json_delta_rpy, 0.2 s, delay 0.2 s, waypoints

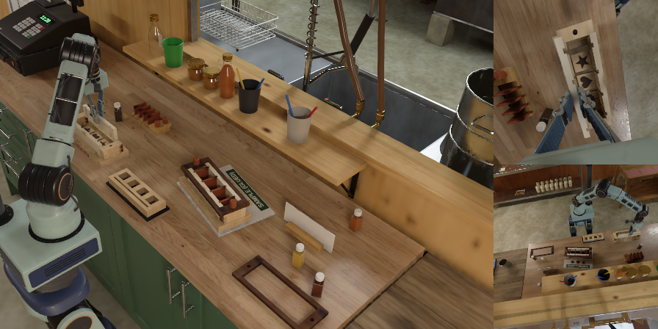R 433 453 1023, 3 0 -100, -100 2 -3, 13. Base. Camera -349 -1091 2103, 57 55 -61, 72 -69 4

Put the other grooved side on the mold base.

{"arm": {"position": {"x": -0.5, "y": 0.1, "z": -3.2}, "grip": 0.00}, "base": {"forward": 0.0, "left": -0.1, "turn_left": 0.0}}
